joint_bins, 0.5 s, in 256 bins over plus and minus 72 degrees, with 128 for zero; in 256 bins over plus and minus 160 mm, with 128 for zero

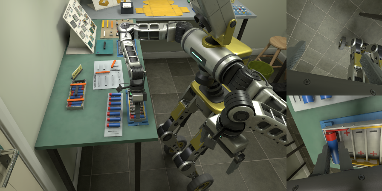R joints 87 32 -103 114 -104 54 -77, 392 -5 855, 13 40 -91, -27 -87 -42, 17. L joints 110 89 -80 117 -75 116 -144, 300 400 1059, 0 0 -100, 6 -100 0, 110. Torso joints 373. Base. Camera 658 625 1623, -31 -66 -68, -92 40 2

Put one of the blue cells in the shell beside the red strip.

128 128 128 128 128 128 128 74 128 128 128 128 128 128 128 255 128 128 128 128
